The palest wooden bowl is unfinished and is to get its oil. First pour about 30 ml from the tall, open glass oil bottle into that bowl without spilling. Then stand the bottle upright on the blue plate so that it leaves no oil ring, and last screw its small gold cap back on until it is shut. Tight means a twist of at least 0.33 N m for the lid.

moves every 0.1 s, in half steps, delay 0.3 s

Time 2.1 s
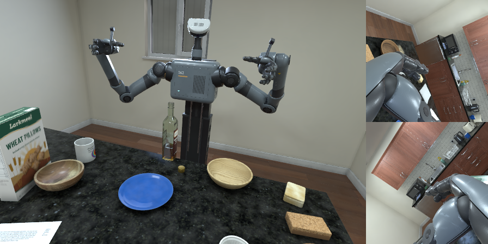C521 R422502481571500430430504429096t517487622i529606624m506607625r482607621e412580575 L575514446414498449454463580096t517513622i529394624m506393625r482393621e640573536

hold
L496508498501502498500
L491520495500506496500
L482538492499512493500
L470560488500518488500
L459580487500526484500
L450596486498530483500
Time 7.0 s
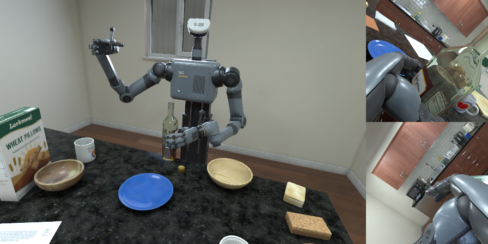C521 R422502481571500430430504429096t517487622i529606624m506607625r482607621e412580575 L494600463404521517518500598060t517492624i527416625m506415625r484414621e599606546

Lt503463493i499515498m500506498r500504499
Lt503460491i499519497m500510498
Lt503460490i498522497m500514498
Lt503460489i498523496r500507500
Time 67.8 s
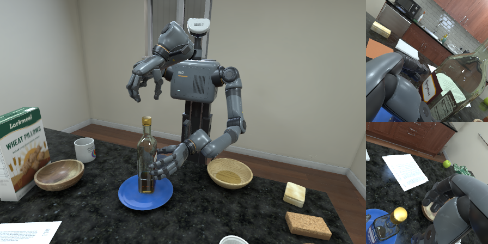C521 R476540413500600500416500446050t517514624i527580624m506580624r487540566e457529499 L487597404404525487487501599096t516511622i529395624m506395625r482395621e586597501

L559482510
L546486507
L532490504
R500500500 L519496503
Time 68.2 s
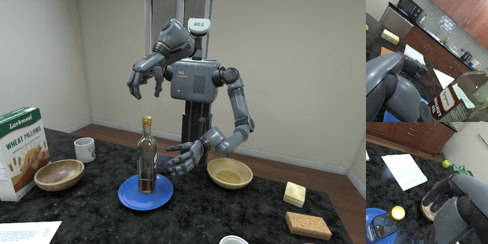C521 R476539413500600500416500446050t517514624i527580624m506580624r487540566e457529499 L501594406404525487487500599096t516511622i529395624m506395625r482395621e597597505

L508498502
L500498500
hold
hold
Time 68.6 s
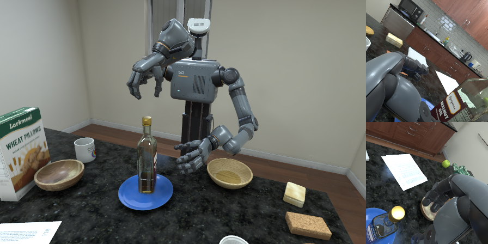C521 R476539413500600500416500446050t517514624i527580624m506580624r487540566e457529499 L506593407404525487487500599096t516511622i529395624m506395625r482395621e602596506

hold
hold
L501500498
hold
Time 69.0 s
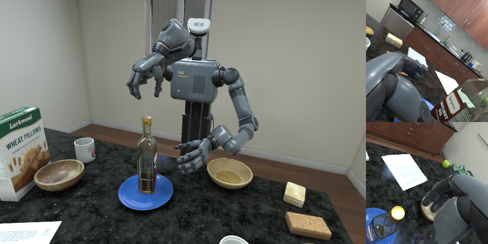C521 R476539413500600500416500446050t517514624i527580624m506580624r487540566e457529499 L506593407404525487487500599096t516511622i529395624m506395625r482395621e601596506

hold
hold
hold
hold
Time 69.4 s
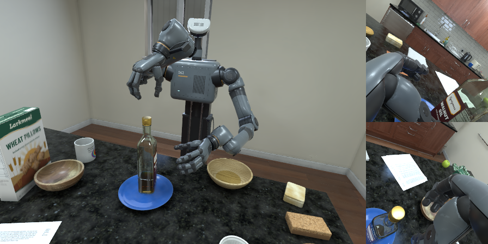C521 R476539413500600500416500446050t517514624i527580624m506580624r487540566e457529499 L506593406404525487487500599096t516511622i529395624m506395625r482395621e601596505

hold
hold
hold
hold
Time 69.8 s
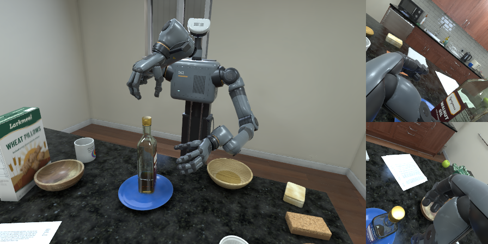C521 R476539413500600500416500446050t517514624i527580624m506580624r487540566e457529499 L506593406404525487487500599096t516511622i529395624m506395625r482395621e601596505

hold
hold
hold
hold
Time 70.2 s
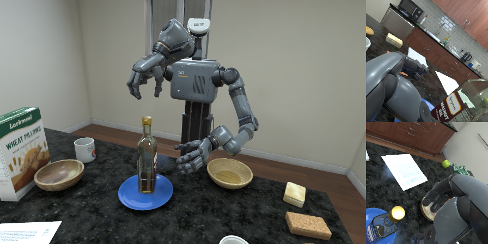C521 R476539413500600500416500446050t517514624i527580624m506580624r487540566e457529499 L506593406404525487487500599096t516511622i529395624m506395625r482395621e601596505

hold
hold
hold
hold
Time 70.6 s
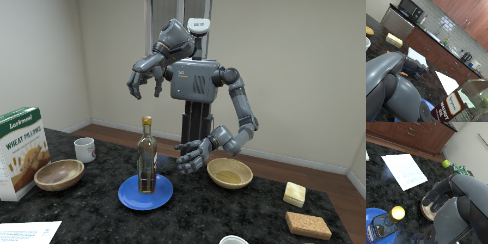C521 R476539413500600500416500446050t517514624i527580624m506580624r487540566e457529499 L506593406404525487487500599096t516511622i529395624m506395625r482395621e601596505

done
